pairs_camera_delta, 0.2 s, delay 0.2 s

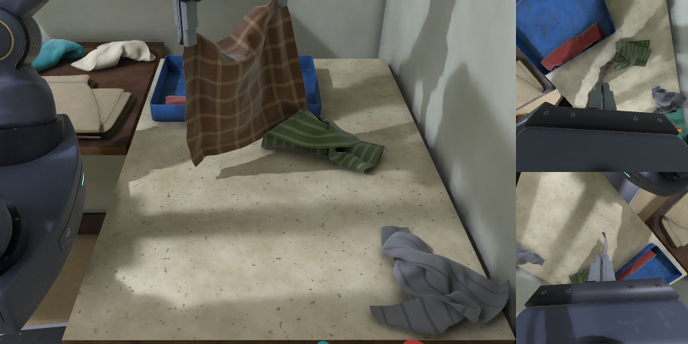R -112 -215 845, 0 81 59, -72 -41 56, 3. L 38 -312 958, 0 81 59, 83 32 -45, 3. Base. Camera 611, 0 -81 -59

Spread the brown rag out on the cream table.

R: position x=+5 y=-29 z=-43 rotation rx=+0.0 ry=-2.3 rz=-1.6 grip=+1 | L: position x=+3 y=-31 z=-37 rotation rx=+0.0 ry=-0.3 rz=-0.1 grip=+1
